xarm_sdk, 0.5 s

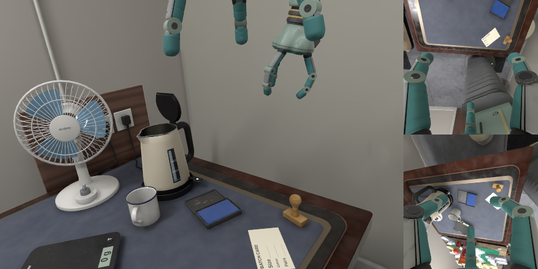R 360 -423 327, 27 -6 -96, -28 95 -14, 86, tips 0 -56 147, 42 24 147, -42 24 147. L 446 -71 462, 0 0 -100, 0 -100 0, 142, tips 0 82 147, 71 -41 147, -71 -41 147. Camera 439 252 462, 19 -92 -34, -98 -16 -11
right.set_servo_cartesian([360.3, -423.2, 327.2, -171.9, 13.8, -161.9])
right.set_gripper_position(514)
right.move_thumb(0.0, -56.1, 146.8)
right.move_index(42.0, 24.2, 146.8)
right.move_middle(-41.9, 24.2, 146.9)
left.set_servo_cartesian([446.3, -71.2, 462.4, 179.8, 0.1, -0.1])
left.set_gripper_position(850)
left.move_thumb(0.0, 82.0, 146.6)
left.move_index(71.1, -41.0, 146.5)
left.move_middle(-71.1, -41.0, 146.5)

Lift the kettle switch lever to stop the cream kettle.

right.set_servo_cartesian([454.2, -443.3, 222.4, -159.5, 23.8, -141.6])
right.set_gripper_position(283)
right.move_thumb(0.0, -36.8, 146.8)
right.move_index(23.4, 14.1, 146.9)
right.move_middle(-23.4, 14.1, 146.9)
left.set_servo_cartesian([446.6, -71.0, 462.0, 179.9, 0.1, -0.1])
